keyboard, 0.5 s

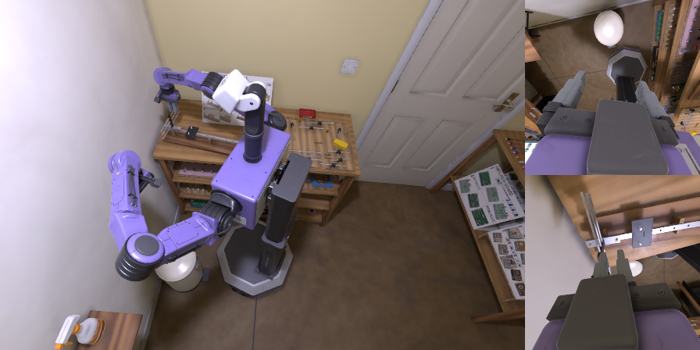R -422 1022 1090, 0 100 0, 98 1 -21, 18. L -395 911 494, 0 100 0, 41 0 91, 94. Base. Camera 1233, 5 83 55, 100 -6 0

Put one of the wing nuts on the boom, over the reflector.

R> d137 f16 w26
